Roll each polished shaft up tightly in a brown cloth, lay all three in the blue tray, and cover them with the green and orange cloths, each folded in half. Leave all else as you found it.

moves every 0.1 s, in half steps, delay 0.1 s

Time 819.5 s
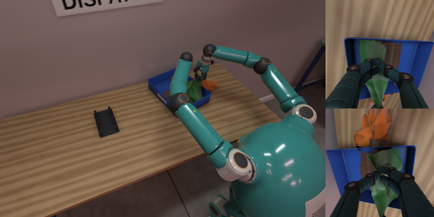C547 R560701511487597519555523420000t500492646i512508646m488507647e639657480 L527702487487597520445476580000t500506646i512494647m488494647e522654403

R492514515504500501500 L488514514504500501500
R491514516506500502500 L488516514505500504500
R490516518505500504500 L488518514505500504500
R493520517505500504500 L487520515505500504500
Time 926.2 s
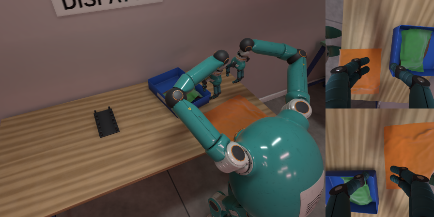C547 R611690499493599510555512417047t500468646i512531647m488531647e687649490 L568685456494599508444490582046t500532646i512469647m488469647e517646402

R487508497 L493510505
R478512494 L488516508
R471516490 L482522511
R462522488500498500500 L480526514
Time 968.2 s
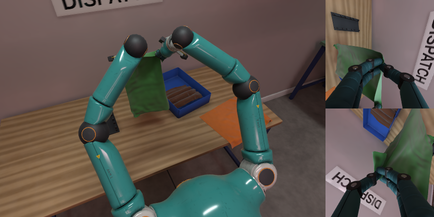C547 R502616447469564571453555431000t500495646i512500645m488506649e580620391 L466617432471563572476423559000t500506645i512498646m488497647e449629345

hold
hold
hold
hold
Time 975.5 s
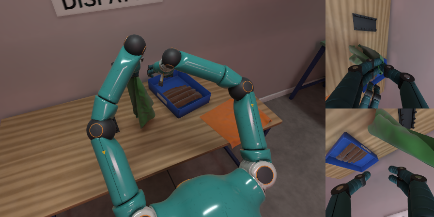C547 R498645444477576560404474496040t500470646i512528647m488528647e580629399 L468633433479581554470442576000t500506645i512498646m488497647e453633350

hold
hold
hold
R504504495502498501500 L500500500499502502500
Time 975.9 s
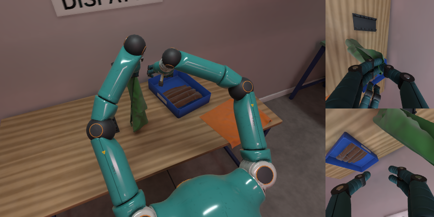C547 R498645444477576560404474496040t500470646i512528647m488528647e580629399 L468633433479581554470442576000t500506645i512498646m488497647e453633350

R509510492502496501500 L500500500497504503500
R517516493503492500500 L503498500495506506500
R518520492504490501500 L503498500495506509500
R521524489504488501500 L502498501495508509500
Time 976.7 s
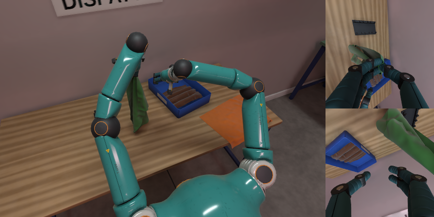C547 R505653439467572562406473481040t500470646i512528647m488528647e597633403 L469633433475583550484446583000t500506645i512498646m488497647e458631352

R523534483509480502500 L502498501491514513500
R517534483509480502500e551516502 L502498501490514515500
R513534482510480501500 L502498501490514515500
R512534481511480499500 L504498501488516516500
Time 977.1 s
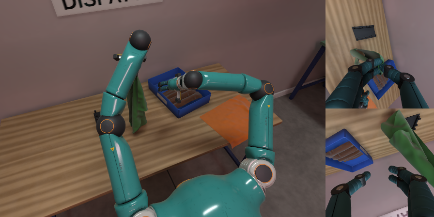C547 R509660436457567561410474465040t500470646i512528647m488528647e608637404 L469632433471584546499452587000t500506645i512498646m488497647e463629352

R512536481511480499500 L503498500488516516500
R512538481513478501500 L502498501488516516500
R510536480513478501500 L503498503488516516500
R507534480513478501500 L504498501488516516500
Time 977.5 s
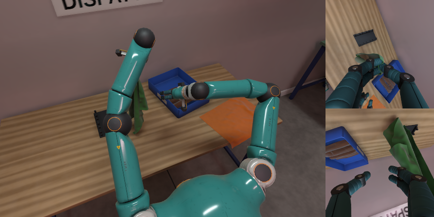C547 R511667432449562560415478452040t500470646i512528647m488528647e615641405 L469632433467584543513459590000t500506645i512498646m488497647e467628353

R504534480513478501500 L504498501490516518500
R504534480513478501500 L502498501490516518500
R502532480513478501500 L502498501488516516500
R500530482511480499500 L503498500488514516500
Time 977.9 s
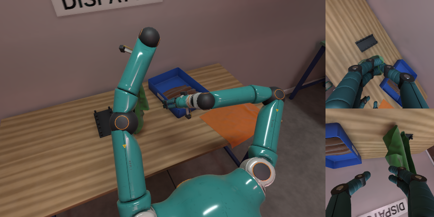C547 R512675427438555557426484435040t500470646i512528647m488528647e623647405 L470631434460583540530471591000t500506645i512498646m488497647e473628354

R499528483511480499500 L503498500488514516500
R496526483510480501500 L503498503490514515500
R493526483510482501500 L503498503490514515500
R492522485510484501500 L502500501491514513500
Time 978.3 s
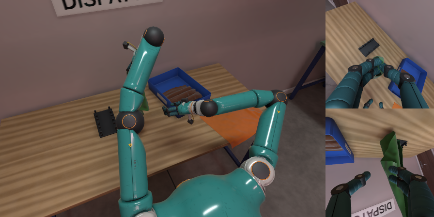C547 R512680424431550552435489425040t500470646i512528647m488528647e626650405 L470631434455581537541482589000t500506645i512498646m488497647e477627355

R491520486510484501500 L501498498492512512500
R489518488510484501500e506504500 L500498500491510511500
R488516489508486499500e499502502 L503498500491510511500
R489512491507488501500e497506503 L504500501495508509500
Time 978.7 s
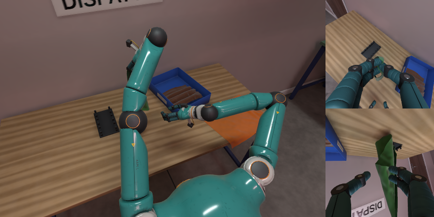C547 R509685421424546547446496416040t500470646i512528647m488528647e627653406 L471631434451580535551493586000t500506645i512498646m488497647e481628355

R491512492506490500500e498514506 L502500501496508507500
R492508493504492501500e500508503 L499500502495506506500
R493506496504494501500e496502502 L500500500496504505500
Re499502502
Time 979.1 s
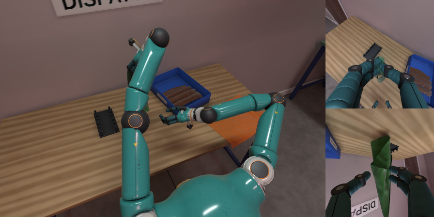C547 R507687419421544543452500413040t500470646i512528647m488528647e626655407 L471631434448578535556499583000t500506645i512498646m488497647e482628355

hold
R500500500
hold
hold
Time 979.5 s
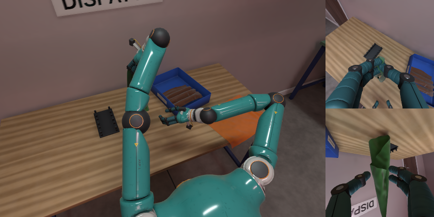C547 R507688419421543543452500412040t500470646i512528647m488528647e626655407 L471631434448578535556500583000t500506645i512498646m488497647e481628355

hold
hold
hold
hold
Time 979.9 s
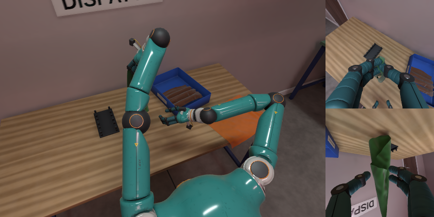C547 R507688419421543543452500412040t500470646i512528647m488528647e626655407 L471631434448578535556500583000t500506645i512498646m488497647e481628355

hold
hold
hold
hold
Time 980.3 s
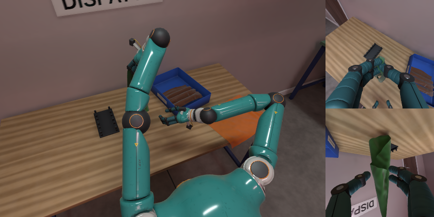C547 R507688419421543543452500412040t500470646i512528647m488528647e626655407 L471631434448578535556500583000t500506645i512498646m488497647e481628355

hold
hold
hold
hold
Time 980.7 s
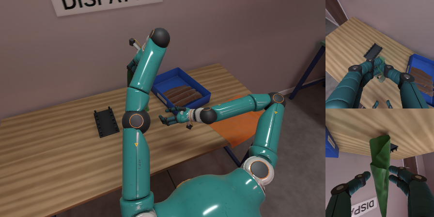C547 R507688419421543543452500412040t500470646i512528647m488528647e626655407 L471631434448578535556500583000t500506645i512498646m488497647e481628355

hold
hold
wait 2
R497498495500504500500t500502500i500499500m500499500
R494496492500506500500 L500500497500498500500
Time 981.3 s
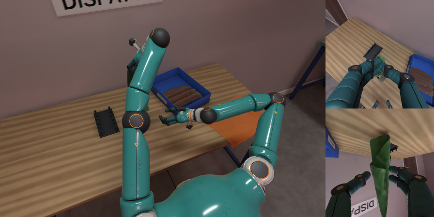C547 R507688419421543543452500412040t500470646i512528647m488528647e626655407 L471631434448578535556500583000t500506645i512498646m488497647e481628355

R491494489498510499500t500501500 L498500496500496500500
R488492487498514499500 L500498494500494500500
R485490484500516497500 L499498492500492500500
R483490483500518497500 L498500490499490502500
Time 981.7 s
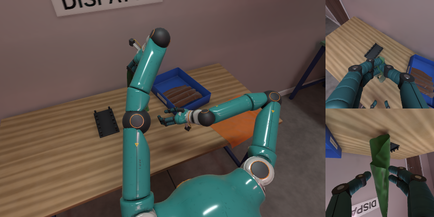C547 R505686416425544549445500417038t500472646i512527647m488527647e618652409 L471630433447578533553500585000t500506645i512498646m488497647e482628355

R480490483498522499500 L496500489499488502500
R479488481498524499500 L496500489502488501500
R476486482498526499500 L498500487502486501500
R473488482498526496500 L496502486500484500500
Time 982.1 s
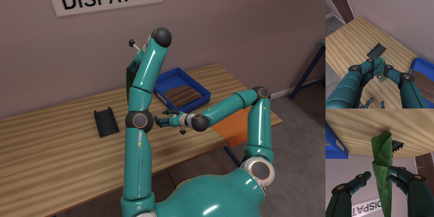C547 R501684413433546559434500425038t500472646i512527647m488527647e607649411 L470630431444577529547500589000t500506645i512498646m488497647e483628355

R475488483498528496500 L499500486500484500500
R476488484498528499500 L496500486499484502500
R475490486498528499500 L496500486499486502500
R474490487498528499500 L499500486500486500500
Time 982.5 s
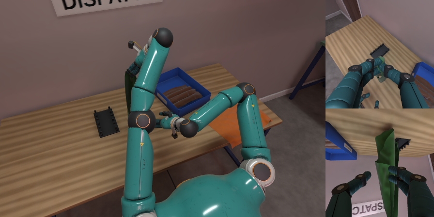C547 R496681409449548571418500442038t500472646i512527647m488527647e584642408 L469631427440577521534501594000t500506645i512498646m488497647e488628356

R473490492500526500500e427478473 L498500485500484500500
R473492495500526500500 L496500486500484500500
R474492496500526500500 L498500487502486501500
R473494497500524500500 L498500490502488501500
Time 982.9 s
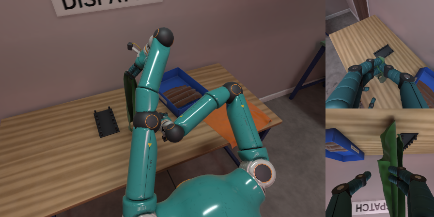C547 R490679407465549580408500460038t500472646i512527647m488527647e569639403 L469631424438577515523500597000t500506645i512498646m488497647e491628355

R476494500501522498500e451486470 L494500489500488500500e524510506
R500500500500500500500e500500500 L500500500500500500500e500500500
hold
hold
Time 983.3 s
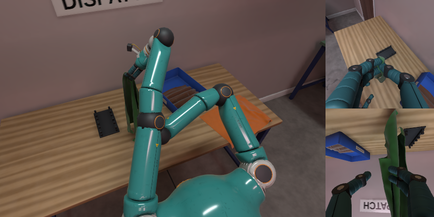C547 R488679407471549582406500467038t500472646i512527647m488527647e566639402 L468631423437577513520500598000t500506645i512498646m488497647e492628355

hold
hold
hold
hold
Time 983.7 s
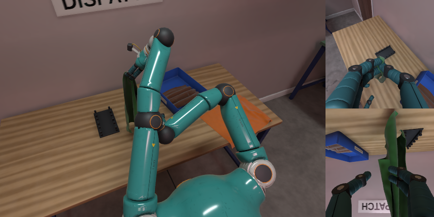C547 R488679407470549582406500466038t500472646i512527647m488527647e566639401 L468631423437577513520500598000t500506645i512498646m488497647e492628355

hold
hold
hold
hold
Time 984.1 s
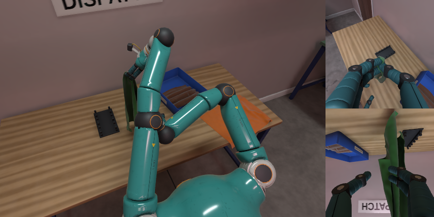C547 R488679407470549582406500466038t500472646i512527647m488527647e566639401 L468631423437577513520500598000t500506645i512498646m488497647e492628355

hold
hold
hold
hold
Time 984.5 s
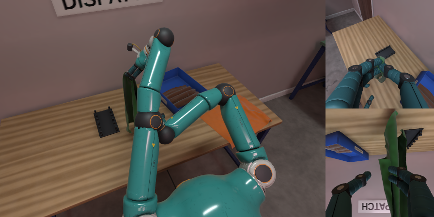C547 R488679407470549582406500466038t500472646i512527647m488527647e566639401 L468631423437577513520500598000t500506645i512498646m488497647e492628355

hold
hold
hold
hold
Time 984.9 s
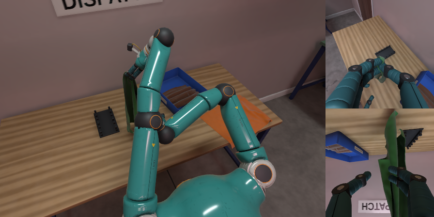C547 R488679407470549582406500466038t500472646i512527647m488527647e566639401 L468631423437577513520500598000t500506645i512498646m488497647e492628355

hold
hold
hold
hold
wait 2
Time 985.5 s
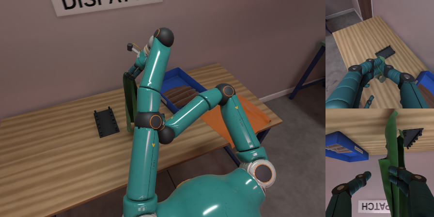C547 R488679407470549582406500466038t500472646i512527647m488527647e566639401 L468631423437577513520500598000t500506645i512498646m488497647e492628355

hold
hold
hold
hold
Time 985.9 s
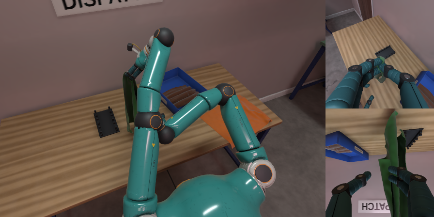C547 R488679407470549582406500466038t500472646i512527647m488527647e566639401 L468631423437577513520500598000t500506645i512498646m488497647e492628355

hold
hold
hold
hold
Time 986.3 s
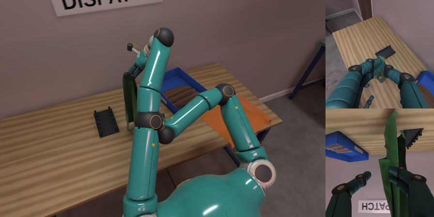C547 R488679407470549582406500466038t500472646i512527647m488527647e566639401 L468631423437577513520500598000t500506645i512498646m488497647e492628355

hold
hold
hold
R503500503500496500500t500495500i500505500m500505500
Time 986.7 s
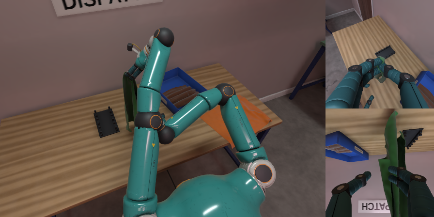C547 R488679407470549582406500466038t500472646i512527647m488527647e566639401 L468631423437577513520500598000t500506645i512498646m488497647e492628355

R507502504500492500500t500493500i500507500m500507500
R512502508500488500500
R513502509502484501500
R516502512502482501500
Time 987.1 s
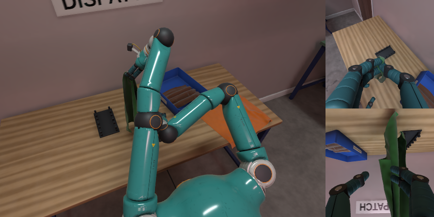C547 R490679408465549580408500460050t500466646i512533647m488533647e572640404 L468631423437577513520500598000t500506645i512498646m488497647e492628355

R518502513502478501500
R517502515502476501500
R517502517500474500500
R514502518500472500500
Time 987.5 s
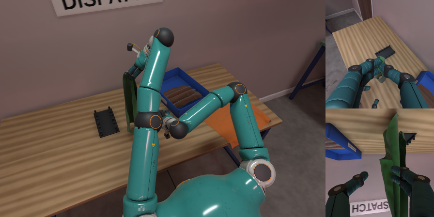C547 R492679411453547575415499447052t500465646i512534647m488534647e582642408 L468631423437577513520500598000t500506645i512498646m488497647e492628355

R512502516502470501500
R508502515502468501500
R505500515502468501500
R501500514502468501500
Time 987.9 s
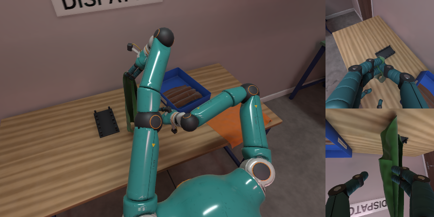C547 R495680415436546561431500428052t500465646i512534647m488534647e601648411 L468631423437577513520500598000t500506645i512498646m488497647e492628355

R497500513502468504500e555518498
R492500515502470504500
R493500517500470503500
R493502517500470503500
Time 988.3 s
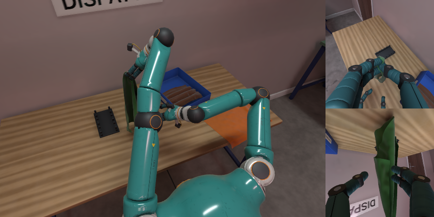C547 R493679417423544545449500414052t500465646i512534647m488534647e612652411 L468631423437577513520500598000t500506645i512498646m488497647e492628355

R491500519500472503500
R490500518500476503500
R490498515500478503500
R491500513502480501500
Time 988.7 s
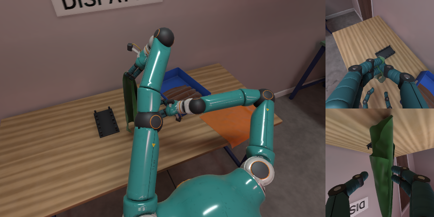C547 R491679421414542529467500405052t500465646i512534647m488534647e616653410 L468631423437577513520500598000t500506645i512498646m488497647e492628355

R492498515502482501500
R492498512500486503500
R495498509500490503500
R497500503
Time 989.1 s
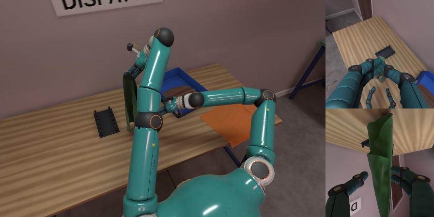C547 R489679423411541519479500402052t500465646i512534647m488534647e616653410 L468631423437577513520500598000t500506645i512498646m488497647e492628355

hold
hold
hold
hold
R496504502
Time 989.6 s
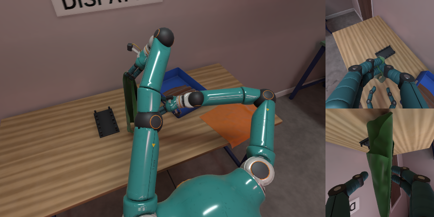C547 R489679424410541518480500402052t500465646i512534647m488534647e616653410 L468631423437577513520500598000t500506645i512498646m488497647e492628355

R490506502
R482508503
R475510504
R471514506
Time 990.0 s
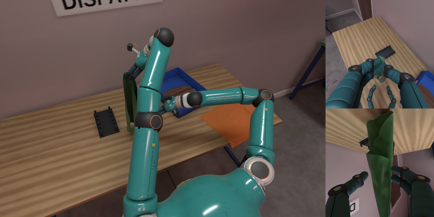C547 R486680424410541518480500402052t500465646i512534647m488534647e612654411 L468631423437577513520500598000t500506645i512498646m488497647e492628355

R469514508
R471514506e468500506
R472512505e473500506
R479508503e479506506
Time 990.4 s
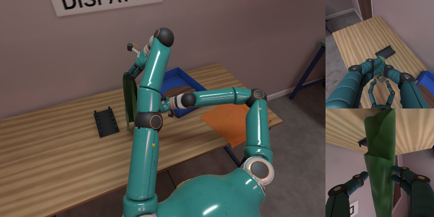C547 R480683426410541518480500402052t500465646i512534647m488534647e606655413 L468631423437577513520500598000t500506645i512498646m488497647e492628355

R487506502
hold
R499500502
hold
